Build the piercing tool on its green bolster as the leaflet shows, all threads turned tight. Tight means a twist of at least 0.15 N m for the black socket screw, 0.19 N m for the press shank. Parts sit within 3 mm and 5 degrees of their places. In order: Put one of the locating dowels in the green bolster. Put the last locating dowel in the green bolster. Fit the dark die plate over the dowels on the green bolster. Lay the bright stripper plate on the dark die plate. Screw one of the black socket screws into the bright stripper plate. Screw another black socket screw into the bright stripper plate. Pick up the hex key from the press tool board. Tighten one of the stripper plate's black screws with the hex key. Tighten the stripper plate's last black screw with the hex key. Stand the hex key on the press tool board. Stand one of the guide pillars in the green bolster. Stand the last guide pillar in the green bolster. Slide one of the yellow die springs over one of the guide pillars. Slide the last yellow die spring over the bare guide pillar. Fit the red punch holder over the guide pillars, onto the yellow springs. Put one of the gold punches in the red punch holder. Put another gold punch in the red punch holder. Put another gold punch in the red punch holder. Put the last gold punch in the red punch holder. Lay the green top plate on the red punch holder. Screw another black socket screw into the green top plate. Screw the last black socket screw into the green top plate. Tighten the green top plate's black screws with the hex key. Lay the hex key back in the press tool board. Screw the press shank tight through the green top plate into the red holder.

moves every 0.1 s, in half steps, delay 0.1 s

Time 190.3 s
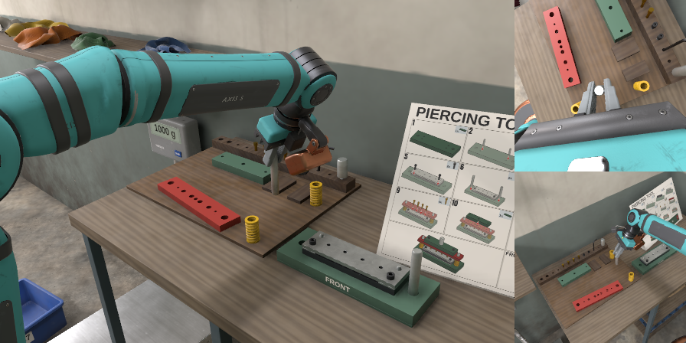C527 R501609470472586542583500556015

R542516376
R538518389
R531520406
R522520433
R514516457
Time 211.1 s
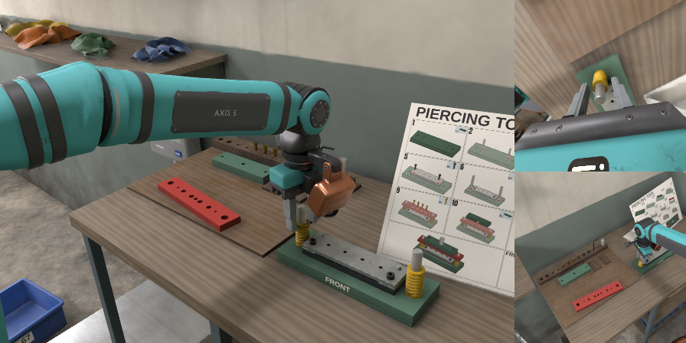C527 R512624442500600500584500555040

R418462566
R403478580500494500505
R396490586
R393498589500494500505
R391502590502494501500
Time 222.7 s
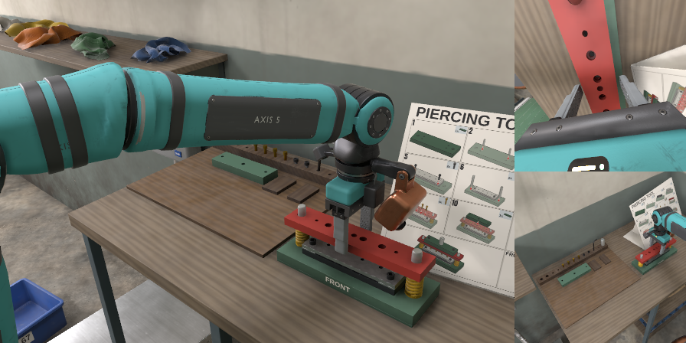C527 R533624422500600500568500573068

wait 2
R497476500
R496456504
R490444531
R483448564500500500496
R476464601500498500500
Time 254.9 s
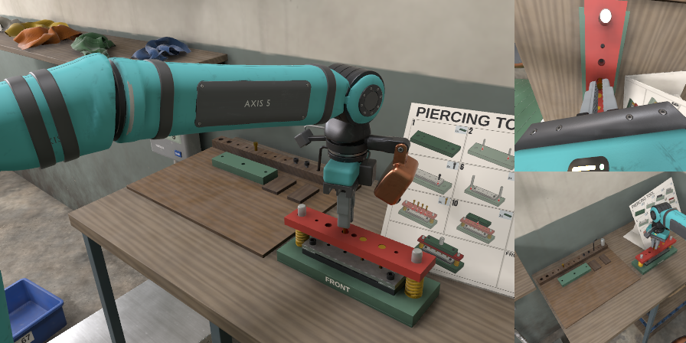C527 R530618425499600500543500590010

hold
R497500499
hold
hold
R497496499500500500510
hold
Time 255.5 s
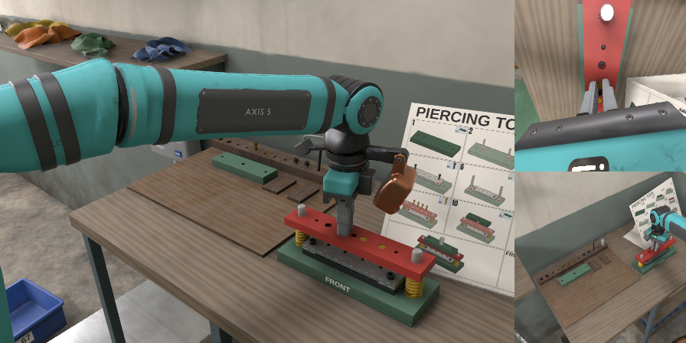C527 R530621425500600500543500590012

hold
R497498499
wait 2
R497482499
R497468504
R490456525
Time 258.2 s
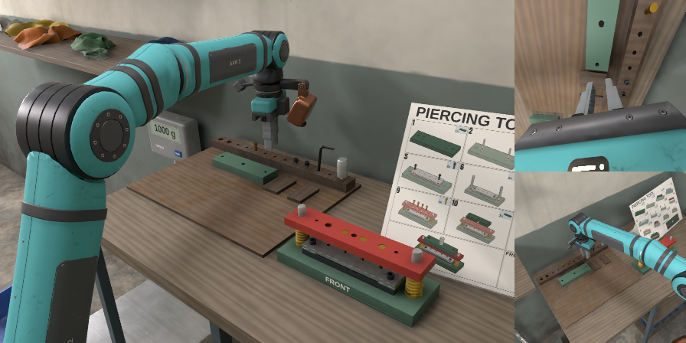C527 R499618522500600499539501592020

R457512625502498499500
R463514613
R466516596501498502500
R476518568
R485518543
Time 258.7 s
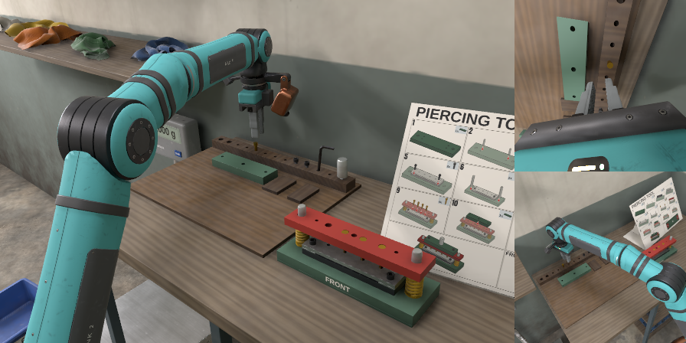C527 R491622547500600499538501593020

R491510521
hold
hold
hold
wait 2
R501498497
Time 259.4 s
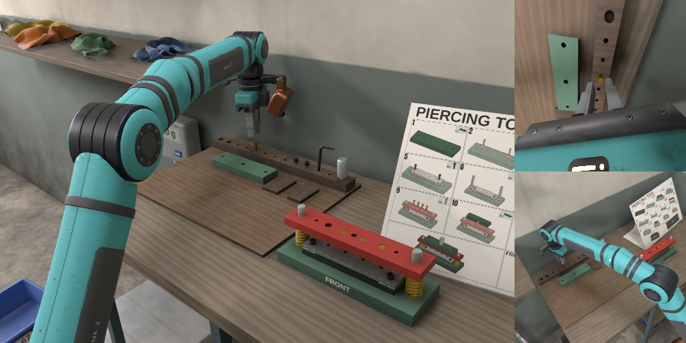C527 R489624551499600500538501593020

R503498497
hold
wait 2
R499514498
R499528498
R499536498
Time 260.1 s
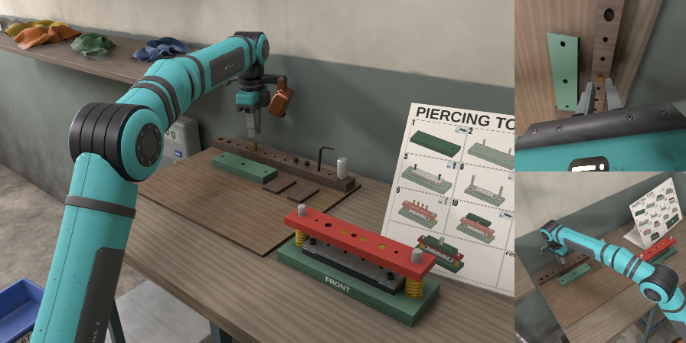C527 R490625551499600500538501593020

R499530498
R498518496
hold
R499500498
R499496498502500499480
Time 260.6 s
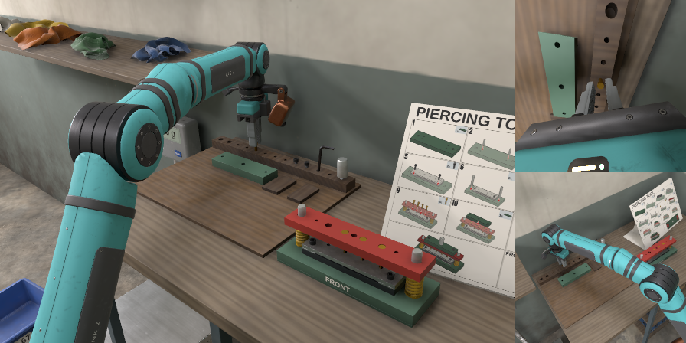C527 R490631550499600499538501593020

hold
hold
hold
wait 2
R499486498
R499472498
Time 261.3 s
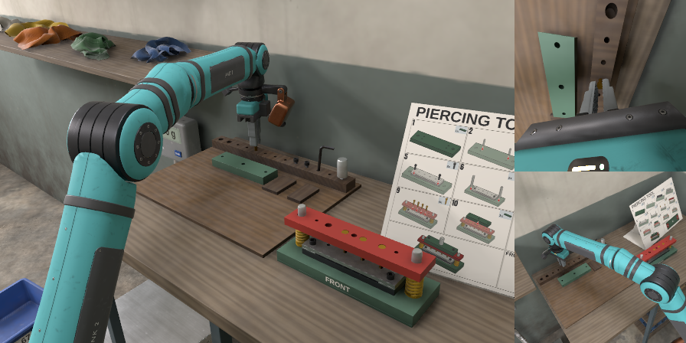C527 R490630550500600500538500593010

R499454498
R499440498
R501418497
R501400493
R509394468
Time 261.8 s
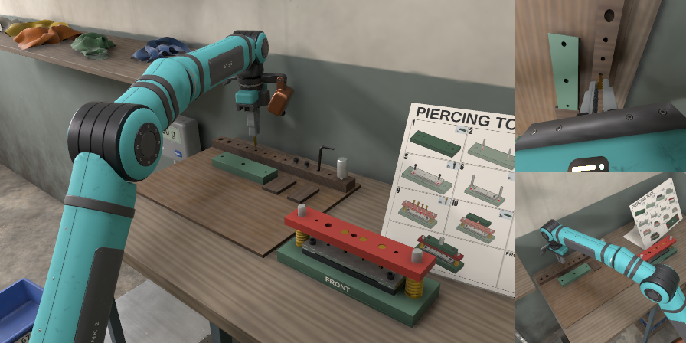C527 R490619550500600500538500593010

R516404438
R527432403
R533462379
R536484366
R538494364
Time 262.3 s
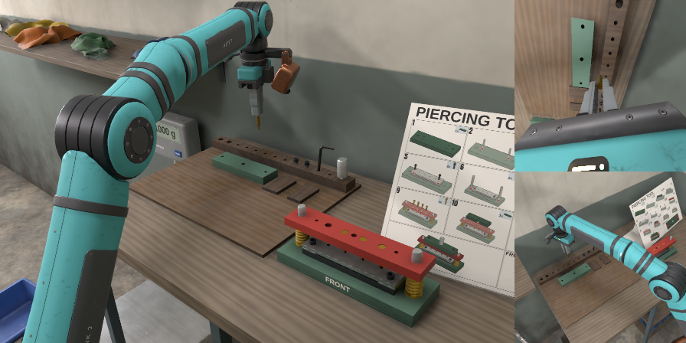C527 R494604534499600501538500593010

R537496362
R537496362
R537494362
R535494363
R536496365497500499500
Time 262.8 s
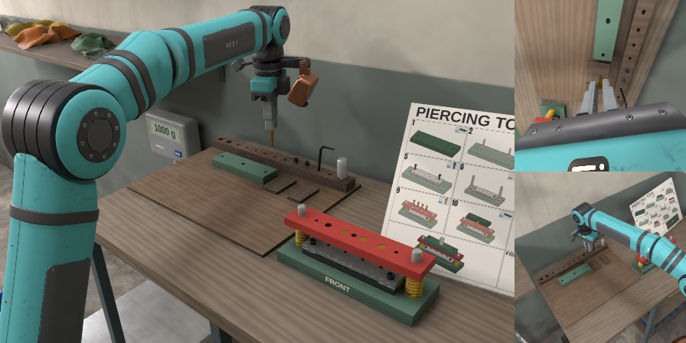C527 R502604506499600501538500593010

R537496364
R537496364
R535494363
R535494363
R535496363
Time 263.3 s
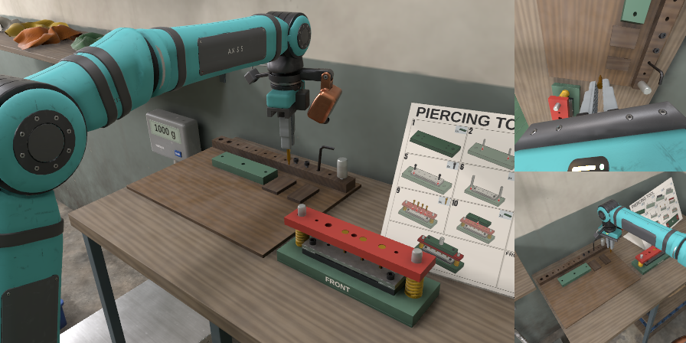C527 R510604478499600500538500593010

R537496362
R537496362
R535498363
R535500367
R531504380
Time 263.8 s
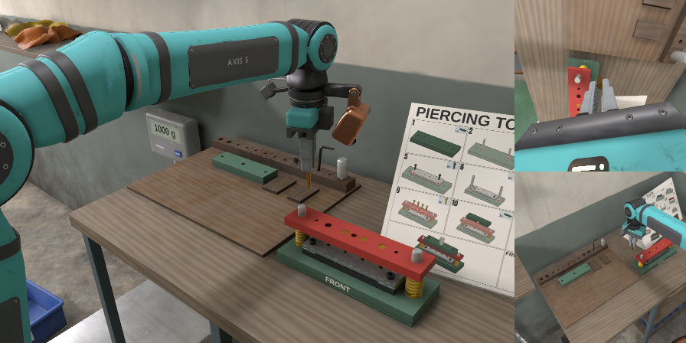C527 R518604449499600500538500593010

R525506397499502498500
R517512426
R511512452
R504510474
hold
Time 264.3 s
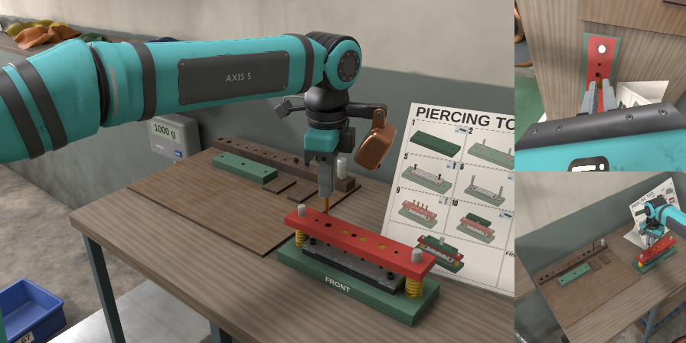C527 R523606432500600500538500592010

hold
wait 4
R496496502
hold
hold
hold
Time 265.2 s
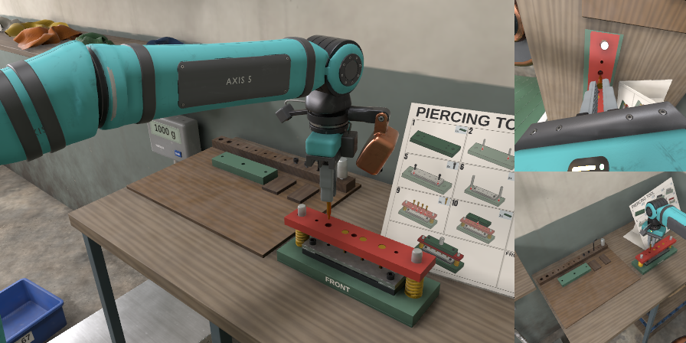C527 R523606431500600500538500592010

hold
R497508499
R497520499
R497530499
R497534499
R497542499
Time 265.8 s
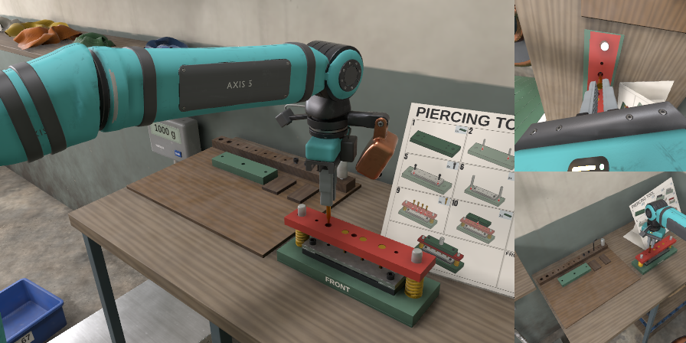C527 R523610431500600500538500592010

R497550499
R497550499
R497538499
R497522499
R497508499
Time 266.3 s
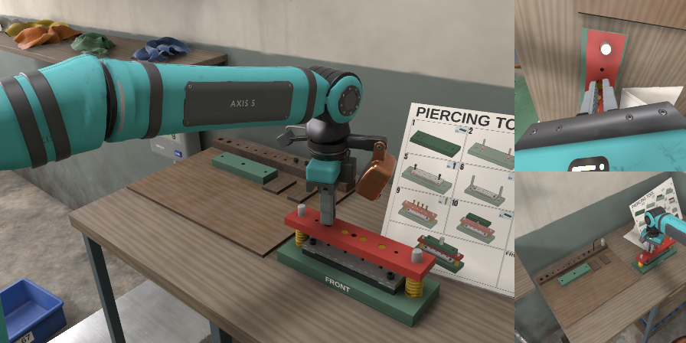C527 R523620431500600500538500592010

hold
hold
R497498499
hold
R497498499500500500510
hold
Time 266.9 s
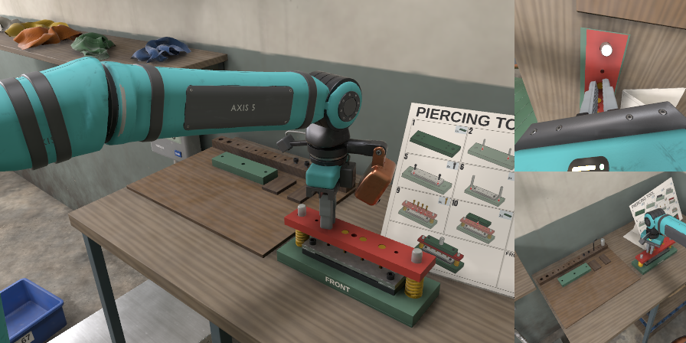C527 R523621431500600500538500592020

hold
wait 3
R497482499
R497468503
R488456522500502500500
R477456549500504500503
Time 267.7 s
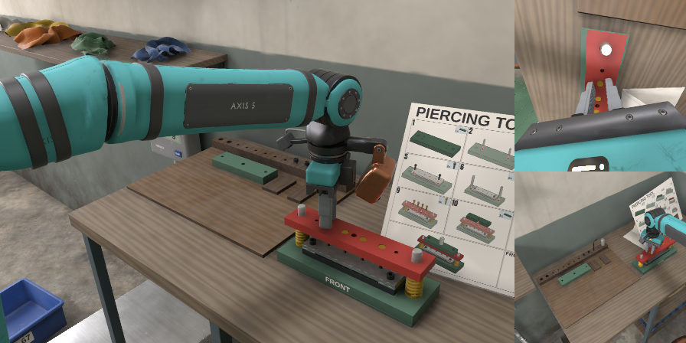C527 R523618431500600500539500592020

R463466583500508500500
R452480607500510500505
R446492620500512500500
R443498625500514500506
R444502627503514501500
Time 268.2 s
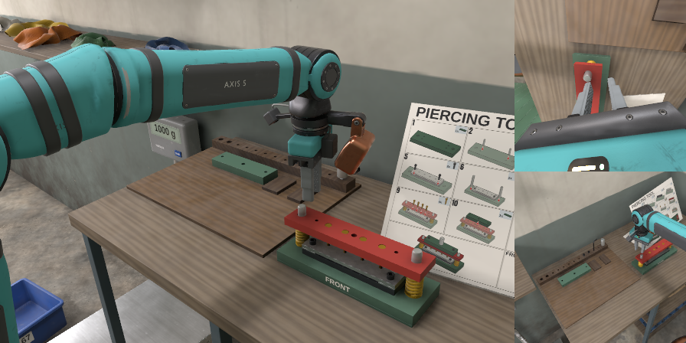C527 R515613450500600499544501590034

R444504627503514501505
R444506628503512501500
R443506628500512500506
R443508628500512500500
R443508626501514502505
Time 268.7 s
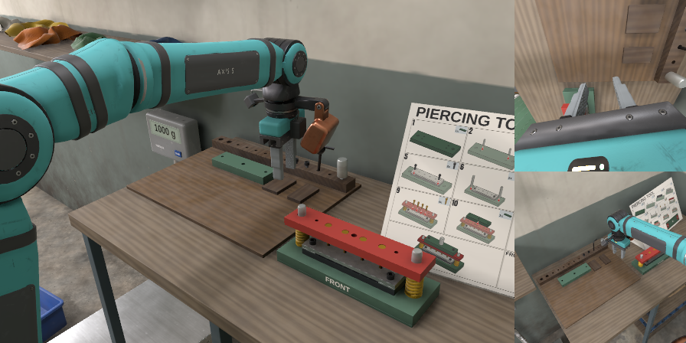C527 R504614477500600499553501585045

R443508626503514501500
R444506626503514501506
R444506626503514501500
R446508626501512502505
R447510625501512502500
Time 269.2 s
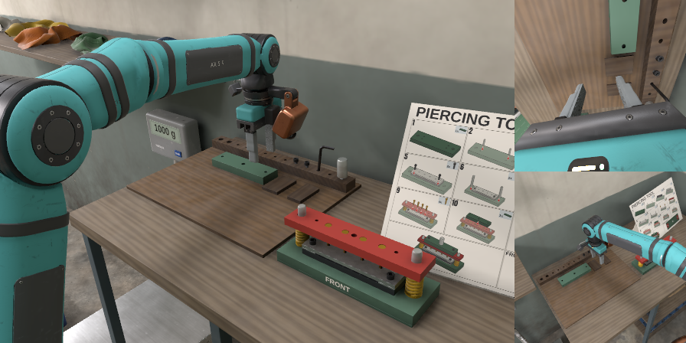C527 R492616504500600500561500579062

R447512623500512500506
R450514610500512500500
R458514593500510500505
R470516566
R481516541503504500500
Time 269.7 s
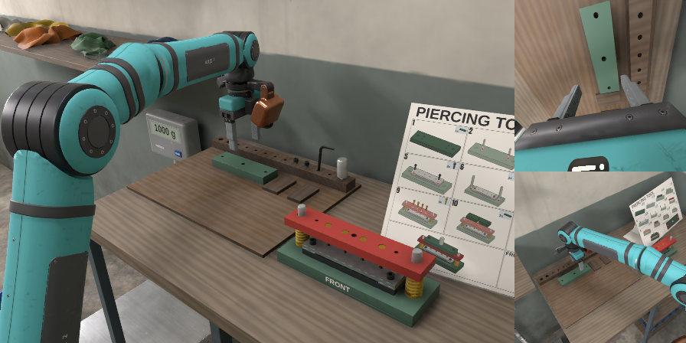C527 R483619528500600499567501574072

R491512519
hold
hold
hold
R499496499
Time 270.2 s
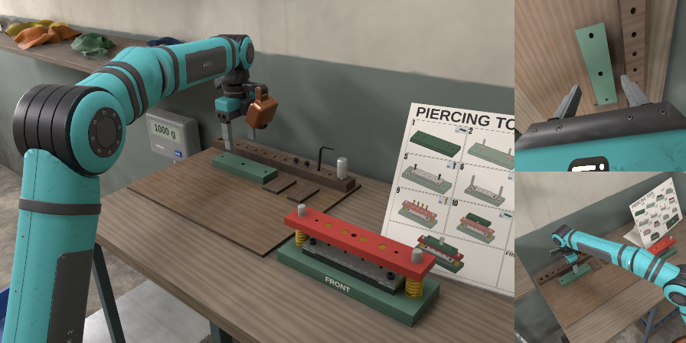C527 R481621532500600500568500573072

hold
hold
R501496499
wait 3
R500512497
R500528497
R500552497
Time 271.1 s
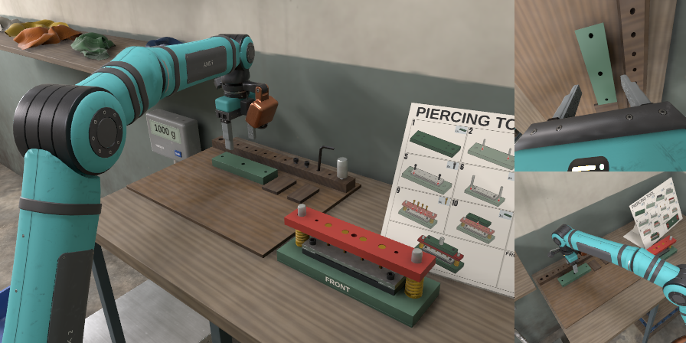C527 R481622532500600500568500573072

R500568497
R500570497
R500564497
R500546497
R499532499
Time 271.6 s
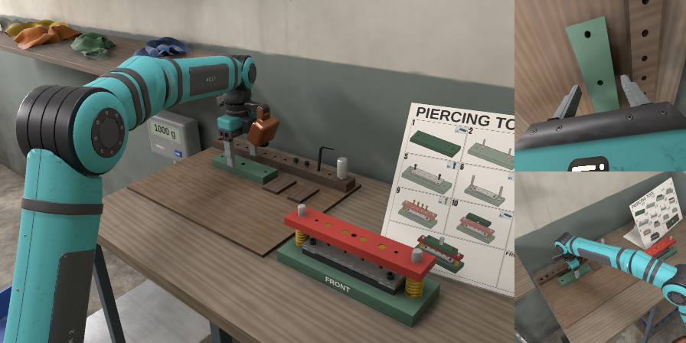C527 R481636531500600500568500573072

R499516499
R499508499
hold
R500498497500500500460
R500496497500500500460
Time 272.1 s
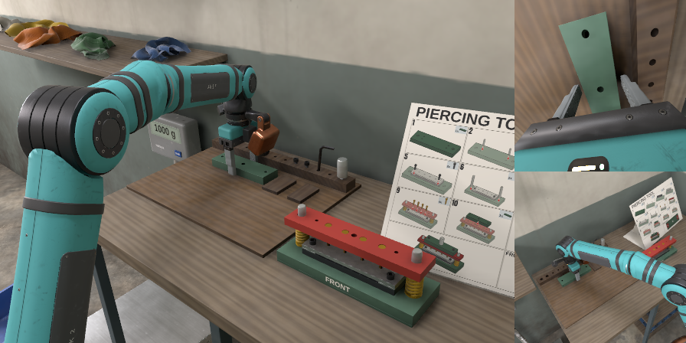C527 R481639531500600500568500573072

R500496497500500500460
R499496499500500500490
R499496499500500500490
R499496499500500500490
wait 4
R500474497
R503450494
R512426472
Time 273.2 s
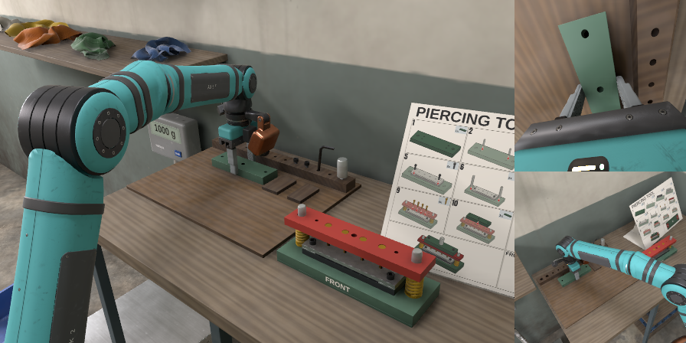C527 R481638531500600500568500573056

R525410441
R540406411
R550420393
R555436383
R555448377
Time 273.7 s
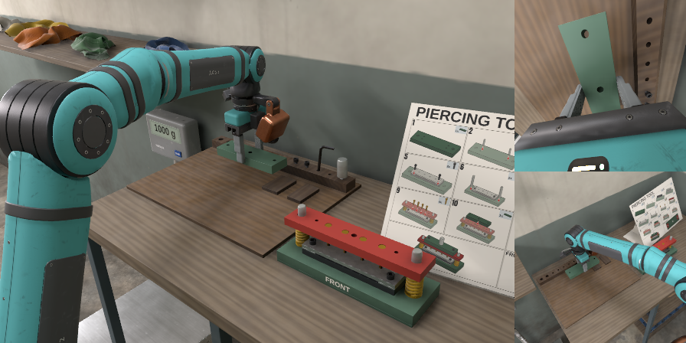C527 R489624515500600500568500573056

R557454376
R557454376
R557454376
R557456376
R557456376
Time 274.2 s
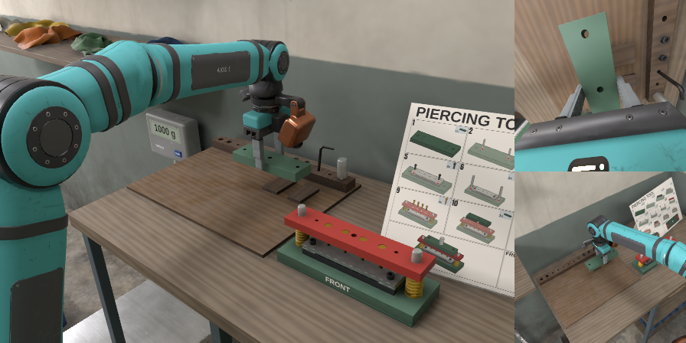C527 R501617489500600500568500573056

R557456376
R557454376
R557456376
R557456376
R557456376
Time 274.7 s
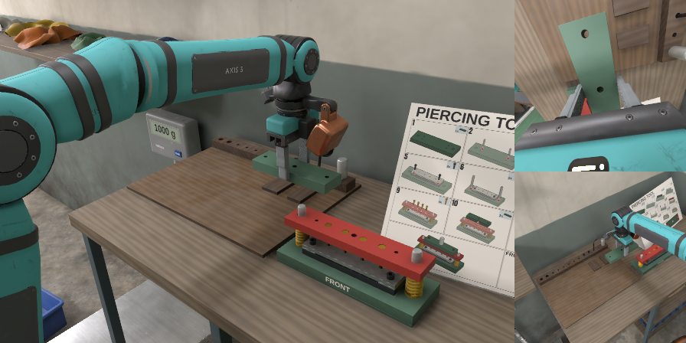C527 R514611463500600500568500573056

R555456375
R557454376
R557454376
R555458377
R554474379
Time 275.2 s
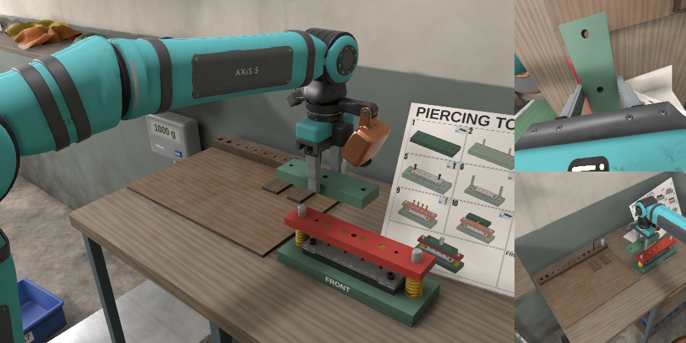C527 R526604438500600500568500573056

R549496389
R536528418
R520548451
R508550479
R502536493
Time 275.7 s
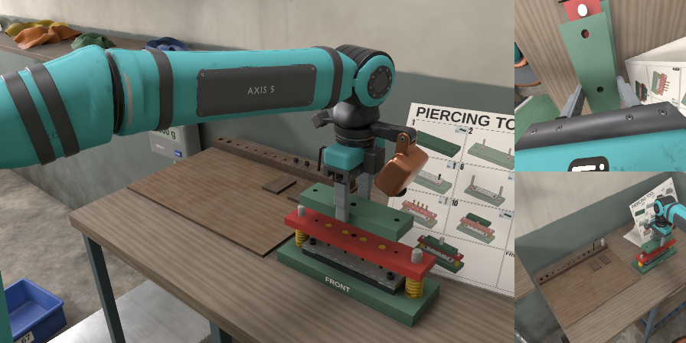C527 R533612422500600500568500573056

R499516499
hold
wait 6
R497488500
hold
hold
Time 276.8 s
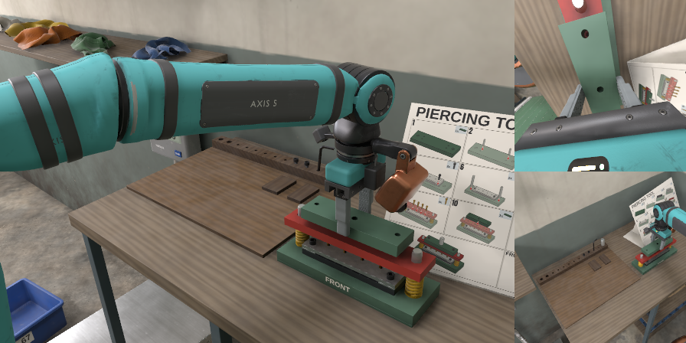C527 R533616422500600500568500573056

R497494497
R497500497
R497504497
R497504500
R497498500
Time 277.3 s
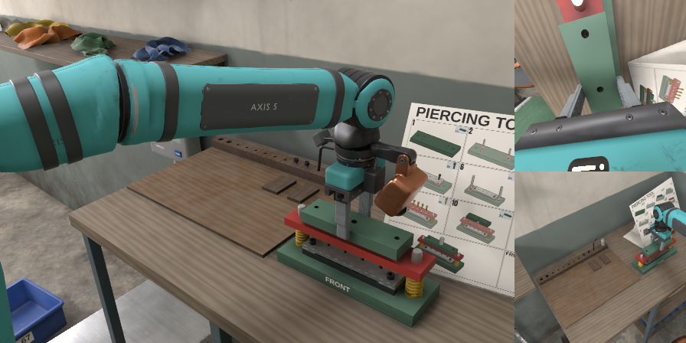C527 R533618422500600500568500573056

hold
hold
R499498499500498500512
hold
hold
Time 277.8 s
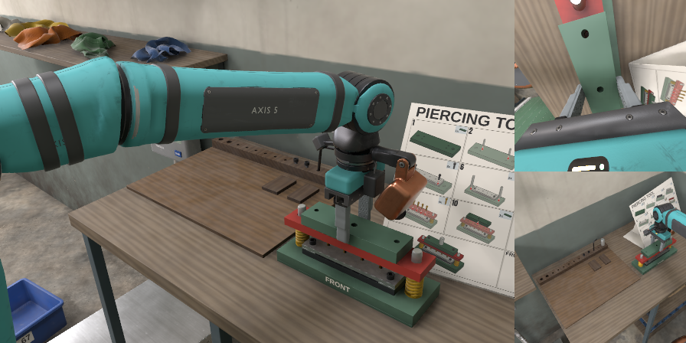C527 R533618422500600500568500573068

hold
hold
hold
hold
R496474498
R496450504500498500500
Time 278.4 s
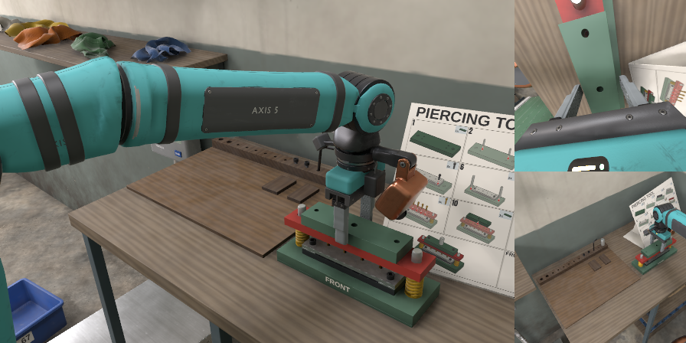C527 R533619422500600500568500574068

R493434528500478500500
R492438556500454500497
R490454583500432500500
R487470597500420500494
R486482606500414500500
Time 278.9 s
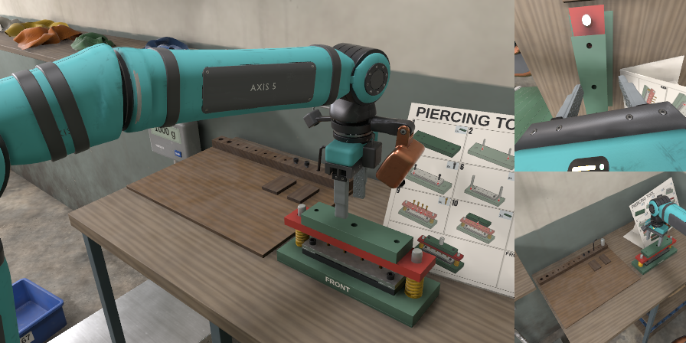C527 R532608431500600500546500589061

R484488608500412500495
R486492608502412499500
R484494608502412500496
R485494606502412500500
R485494607502414500496
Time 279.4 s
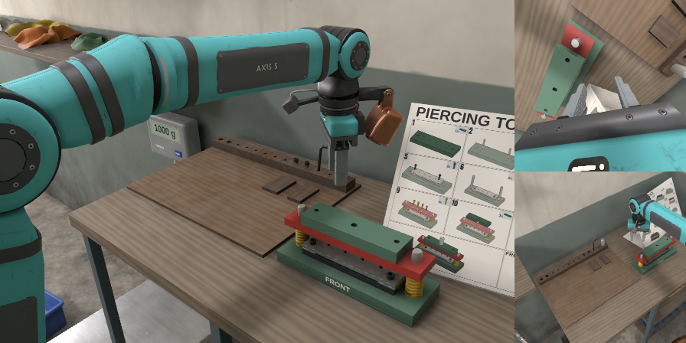C527 R530606454500600499483501599052

R485494607502414500500
R485494608502412501495
R486494608500412500500
R485494607500412500496
R484494608500412500500
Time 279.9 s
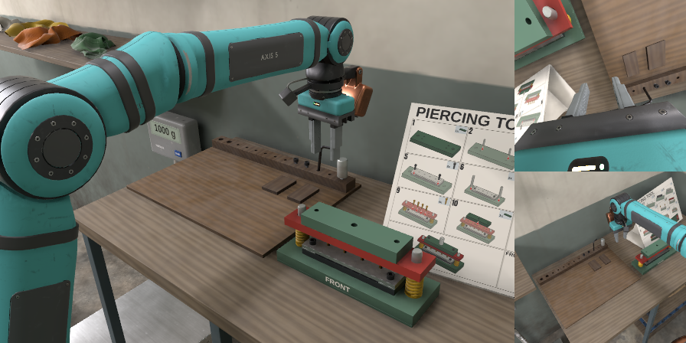C527 R527605477500600499428501569039

R485494607501412502496
R485494607501412502500
R486496608503412501495
R484504608502412499500
R485516606502414500496
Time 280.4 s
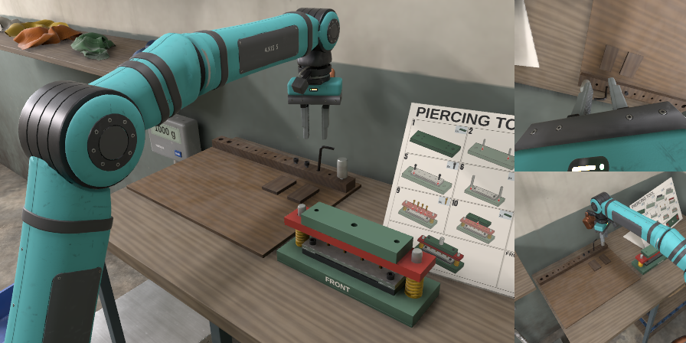C527 R525605499500600499401500511030

R485544601500418500500
R487570591500426500496
R491588567500444500500
R495590542502464501500
R496574520502482501500
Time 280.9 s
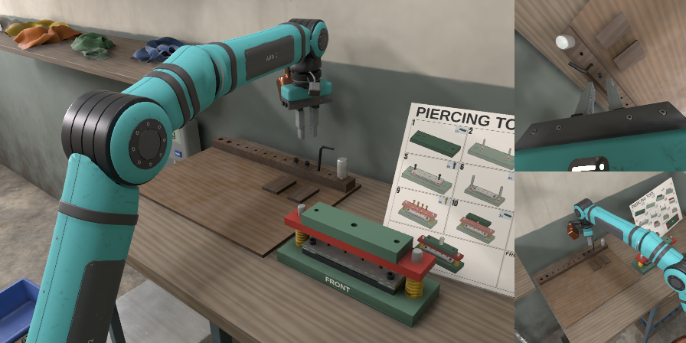C527 R522617519500600499409500459022

R497554507
R496528503
hold
hold
hold
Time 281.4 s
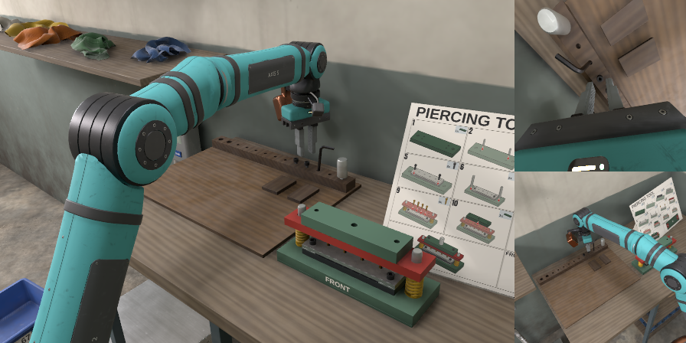C527 R522626520500600500411500455022

R499514497
R499530497
R499538497
R499534497
R498520499
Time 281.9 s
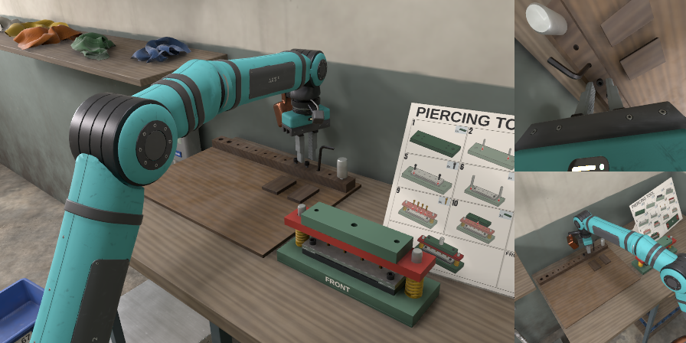C527 R522632520500600500411500455022

hold
hold
R496498498500500500478
hold
hold
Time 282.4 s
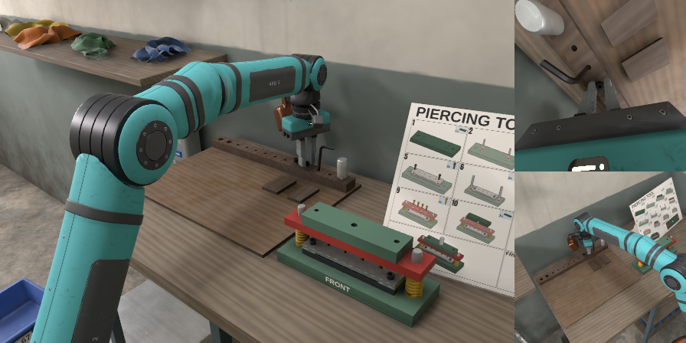C527 R522633520500600500411500455012

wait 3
R498486499
R498472499
R498454499
R499440497
R499416497
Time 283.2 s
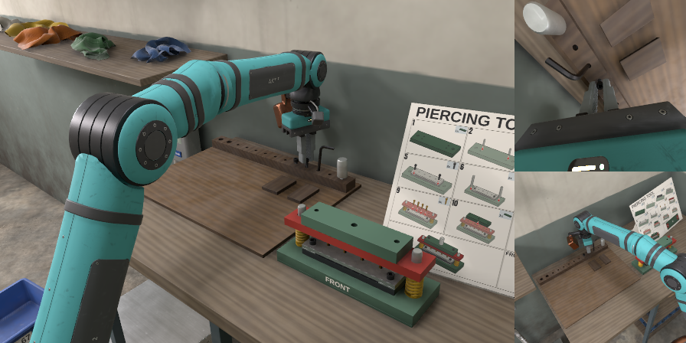C527 R522629520500600500411500455012

R500398491500498500500
R506390467500488500500
R513400435500478500500
R521428400500468500500
R527458377500460500500
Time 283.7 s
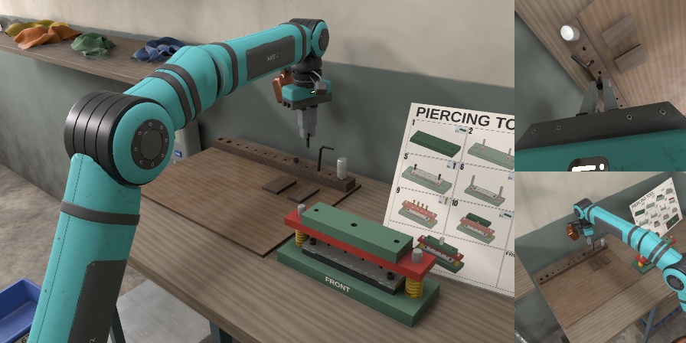C527 R523609514500600500415500448012

R530478365498456499500
R530488361498454499500
R529490360498454499500
R530490359499454499500
R530488360500454500500
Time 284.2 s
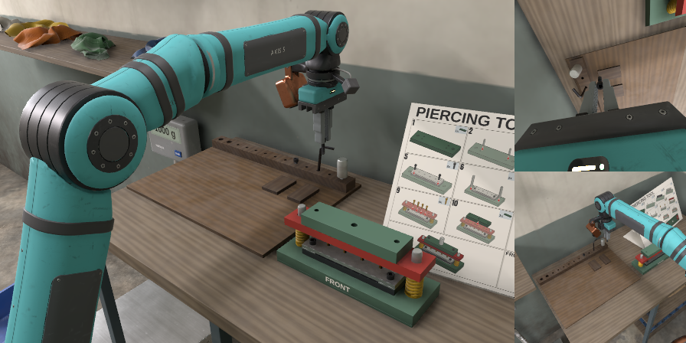C527 R530605486500600500436500424012

R530488360500454500500
R530488359500454500500
R528490358499454498500
R528490359497454499500
R530490360497454499500
